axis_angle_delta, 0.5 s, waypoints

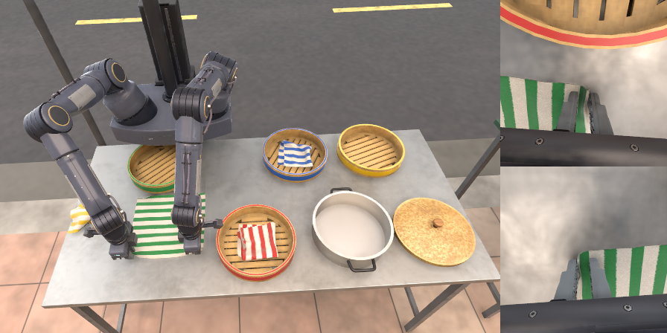R 565 -139 753, -3 0 -100, -100 1 3, 15. L 567 88 753, -3 0 -100, 100 -1 -3, 14. Base. Camera 1113 254 1796, -65 3 -76, 7 100 -2

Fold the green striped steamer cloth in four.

right position: -0.9 0.0 -0.3; rotation: 0.25 -0.95 0.17 0.4; gripper: 0.5
left position: -0.8 0.0 -0.3; rotation: -0.48 -0.88 0.04 0.5; gripper: 0.3
base: 0.0 0.0 0.0
